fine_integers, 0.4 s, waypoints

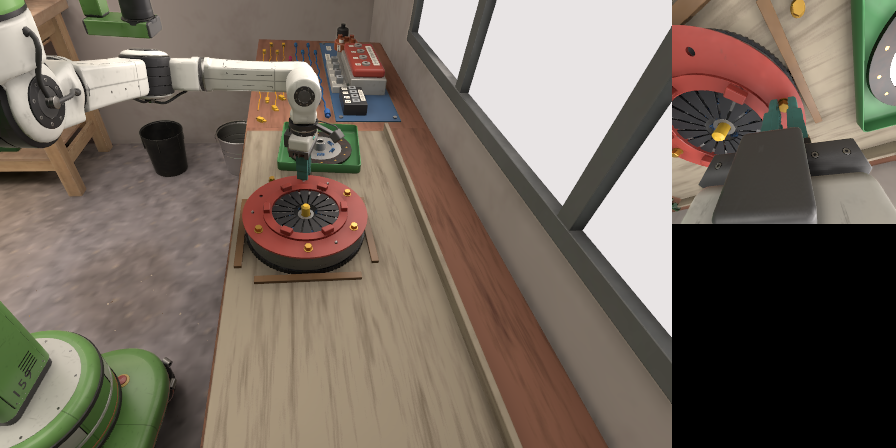R 686 369 118, 0 0 -100, 21 98 0, 13. Base. Camera 734 -451 696, 4 73 -68, 100 0 6
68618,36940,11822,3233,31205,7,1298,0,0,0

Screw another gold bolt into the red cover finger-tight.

68588,36980,11500,4733,31019,9,793,-5,12,3
